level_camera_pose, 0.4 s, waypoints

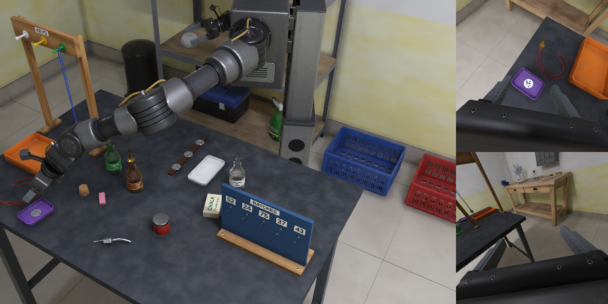R -160 969 1971, -94 26 -24, -25 0 97, 110. L -578 1019 1048, -62 77 15, 23 0 97, 80. Base. Camera 1141, 0 64 77, 100 -1 0
R460742743406526476475500597110 L355755512438577515523500597080 B500500500

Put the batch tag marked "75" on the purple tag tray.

done
